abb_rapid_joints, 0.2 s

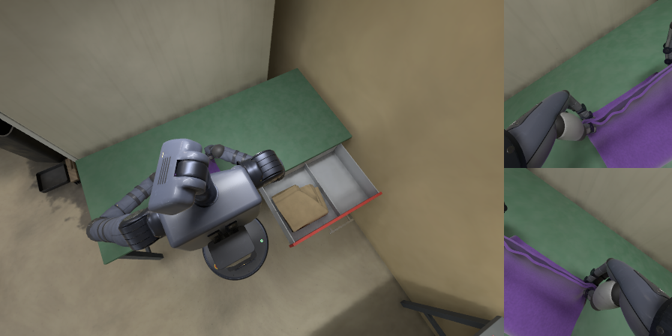R joints 8 22 -41 99 7 -63 44, 447 -92 913, -12 13 -98, 99 6 -11, 0, tips 13 47 121, 22 58 126, 3 58 126, -13 50 122, -28 52 109. L joints 34 44 -77 102 18 -49 74, 446 138 917, -13 -18 -98, -99 8 11, 0, tips 15 -37 126, 22 -53 126, 9 -52 126, -13 -47 122, -27 -49 109. Torso joints 933. Base. Camera -177 -26 2183, 33 -19 -92, -47 -88 1
T_ROB_R: MoveAbsJ [8.1,22.1,-40.7,99.5,7.5,-63.0,43.9], vmax, fine, tool0;
T_ROB_R: g_MoveTo 0.0;
T_ROB_R: Set_thumb [13.0,47.5,120.9];
T_ROB_R: Set_index [22.0,57.7,126.2];
T_ROB_R: Set_middle [3.0,58.3,125.9];
T_ROB_R: Set_ring [-12.7,49.8,121.8];
T_ROB_R: Set_little [-27.6,52.0,109.3];
T_ROB_L: MoveAbsJ [33.8,44.2,-77.4,101.6,18.3,-48.9,73.8], vmax, fine, tool0;
T_ROB_L: g_MoveTo 0.3;
T_ROB_L: Set_thumb [15.4,-37.4,125.8];
T_ROB_L: Set_index [21.9,-53.1,126.5];
T_ROB_L: Set_middle [8.7,-52.2,126.1];
T_ROB_L: Set_ring [-12.7,-46.7,121.7];
T_ROB_L: Set_little [-27.2,-49.2,109.5];
Set_torso [933.3];
Set_base [0.0,0.0,0.0];

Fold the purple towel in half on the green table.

T_ROB_R: MoveAbsJ [8.2,22.0,-40.6,99.3,7.5,-62.9,43.8], vmax, fine, tool0;
T_ROB_R: Set_thumb [21.1,79.4,100.8];
T_ROB_R: Set_index [19.0,32.5,113.8];
T_ROB_R: Set_middle [4.7,43.4,118.7];
T_ROB_R: Set_ring [-12.7,49.8,121.9];
T_ROB_R: Set_little [-27.5,52.0,109.4];
T_ROB_L: MoveAbsJ [33.8,44.1,-77.4,101.3,18.4,-48.8,73.7], vmax, fine, tool0;
T_ROB_L: g_MoveTo 0.0;
T_ROB_L: Set_thumb [22.3,-86.1,97.2];
T_ROB_L: Set_index [18.1,-25.0,112.1];
T_ROB_L: Set_middle [4.7,-38.5,118.4];
T_ROB_L: Set_ring [-12.7,-47.4,121.6];
T_ROB_L: Set_little [-27.5,-49.8,109.5];
Set_base [-0.1,0.0,0.0];
